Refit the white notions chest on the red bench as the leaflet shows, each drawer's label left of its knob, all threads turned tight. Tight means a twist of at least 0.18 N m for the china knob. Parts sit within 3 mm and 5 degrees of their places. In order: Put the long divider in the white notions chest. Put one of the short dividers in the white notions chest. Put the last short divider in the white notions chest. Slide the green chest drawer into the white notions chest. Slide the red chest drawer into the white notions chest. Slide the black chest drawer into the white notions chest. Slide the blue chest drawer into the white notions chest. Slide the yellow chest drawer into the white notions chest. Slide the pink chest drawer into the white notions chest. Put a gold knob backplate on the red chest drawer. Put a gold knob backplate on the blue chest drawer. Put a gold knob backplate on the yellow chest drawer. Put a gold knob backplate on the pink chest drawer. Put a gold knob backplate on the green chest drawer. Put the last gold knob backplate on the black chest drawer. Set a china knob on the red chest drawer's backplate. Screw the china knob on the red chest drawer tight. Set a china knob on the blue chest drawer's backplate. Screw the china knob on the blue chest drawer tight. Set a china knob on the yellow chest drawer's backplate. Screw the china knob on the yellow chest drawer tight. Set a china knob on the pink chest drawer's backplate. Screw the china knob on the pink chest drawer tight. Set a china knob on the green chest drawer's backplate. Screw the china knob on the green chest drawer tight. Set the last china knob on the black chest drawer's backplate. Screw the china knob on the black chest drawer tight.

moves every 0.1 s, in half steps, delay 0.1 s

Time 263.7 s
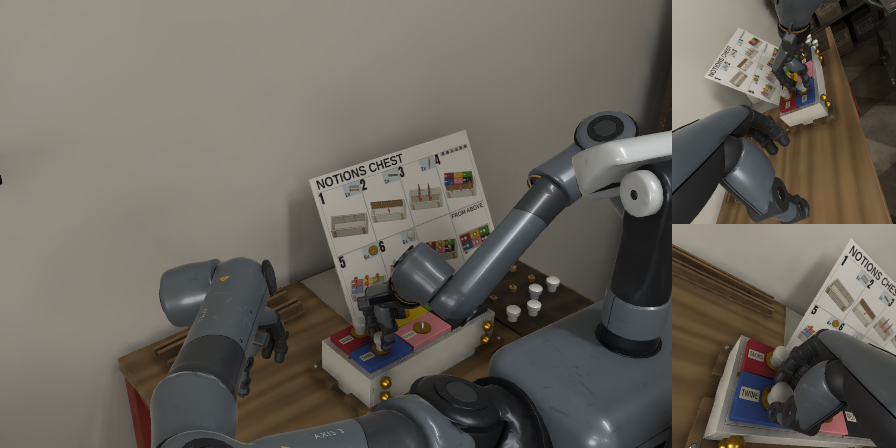C530 R516705509499600501482499598021t516528623i525565624m506565624r486542556e598623516 L468683459500600500455500411066t517494624i527412625m506412625r487460567e467625351

R500502500500570498500
R502502498500528498500
hold
hold
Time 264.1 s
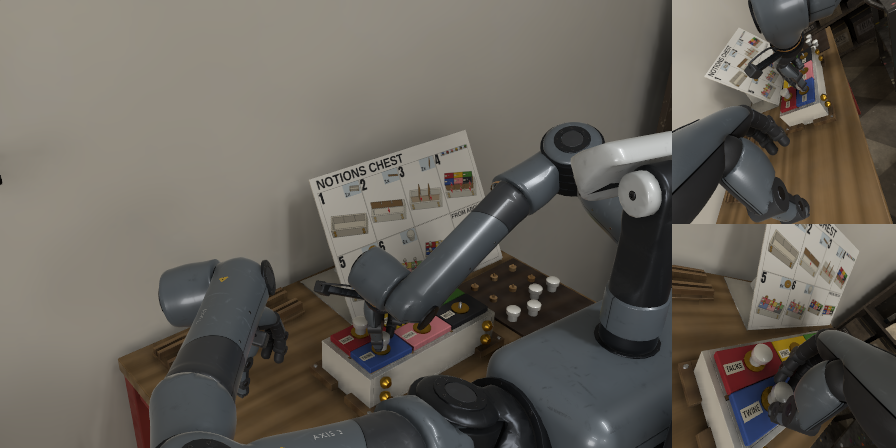C530 R515705509499600502533498594021t516528623i525565624m506565624r486542556e587627513 L468683459500600500455500411066t517494624i527412625m506412625r487460567e467625351

R500500500498494498500m500497499
R498500500498482498500t501503500i500499500m500499500
R498500500500460500500t500499500i500501500m500501500e526486507
R500500498500436500500i500501500
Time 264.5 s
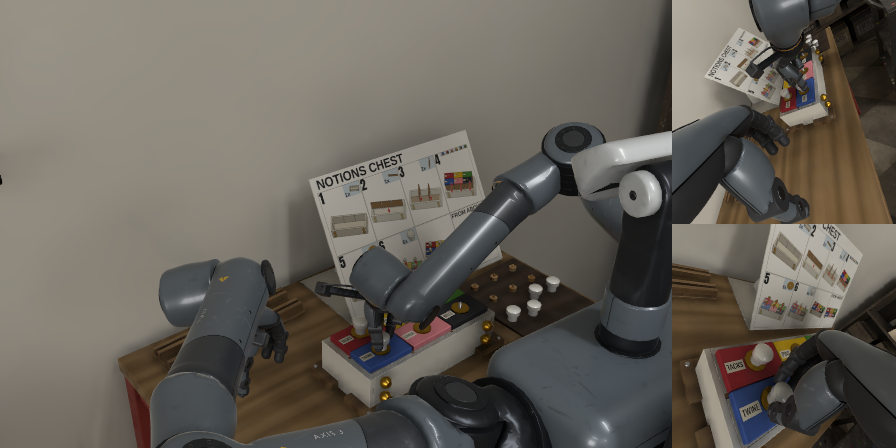C530 R515705509500600502527498596022t517527623i525565624m506565624r486542556e588627513 L468683459500600500455500411066t517494624i527412625m506412625r487460567e467625351

R502500498500416500500t499498500i500502500m500502500
R502500500498404500500t499498500m500502500e583490519
R502500500498400500500
R502498500500400502500t500499500i500501500m500502500r500499503e592498511
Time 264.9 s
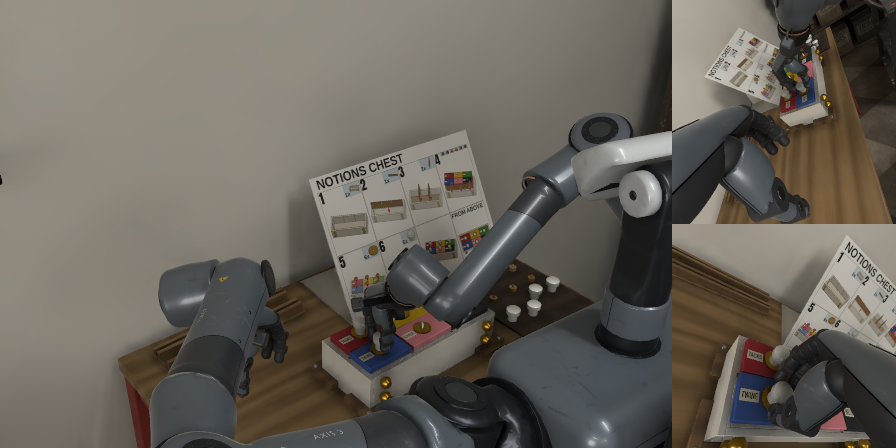C530 R515705509500600502468498595026t516525623i525567625m506568625r486542556e601624516 L468683459500600500455500411066t517494624i527412625m506412625r487460567e467625351

R502500500500400502500i500501500r500499505
R502498500500400500500i500501500r500499505e568492498
R502500500498406500500t501499500i500501500r500499505
R500500500498412500500r500499505e509454482
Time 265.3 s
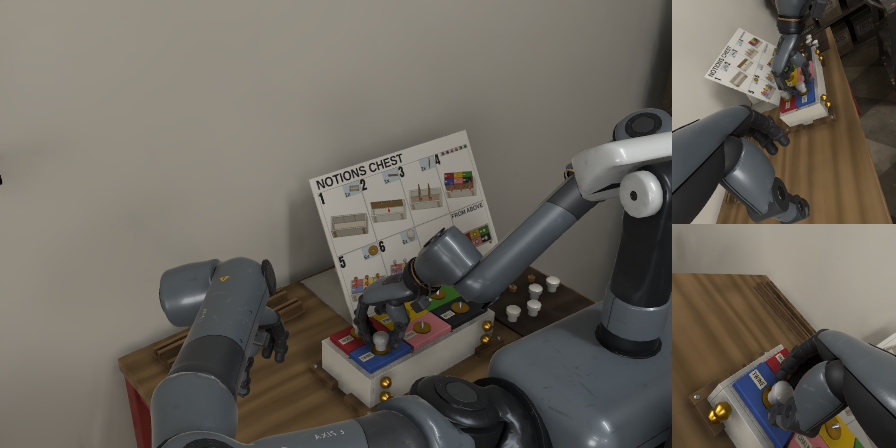C530 R516706509500600503412499547028t516525623i525569625m506569625r487541561e618623517 L468683459500600500455500411066t517494624i527412625m506412625r487460567e467625351

R500498502498428500500
R498496504500446500500
R498498504500456500500r500500501e480480489
R498498502500458500500r500500501
